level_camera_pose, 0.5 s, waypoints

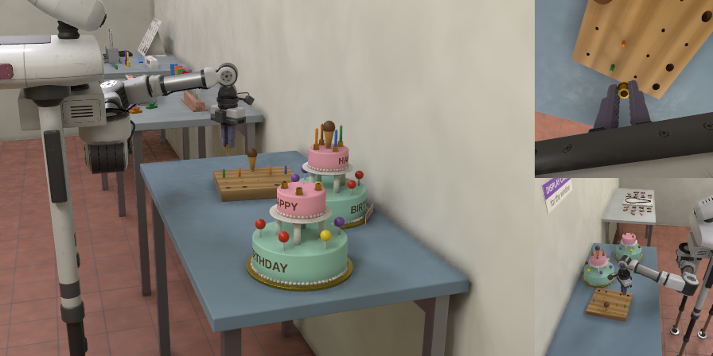R -125 554 2093, 0 100 1, 78 0 -63, 14. Base. Camera 709, 0 30 95, 100 0 0
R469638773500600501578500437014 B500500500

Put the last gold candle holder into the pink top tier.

R487629726500600500578500437008
